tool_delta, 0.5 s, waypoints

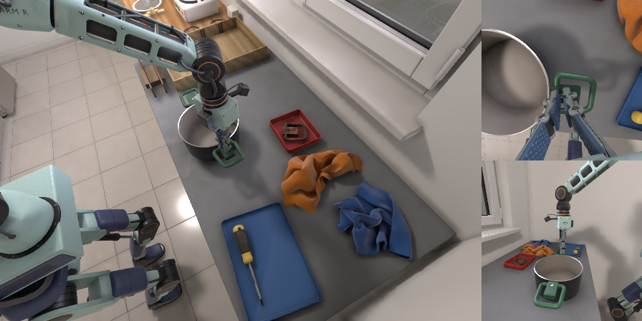R -91 564 408, -1 100 0, 76 0 -65, 7. Base. Camera 680, -6 85 52, 100 7 0

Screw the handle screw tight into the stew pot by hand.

R500500500499500507510 B500500500
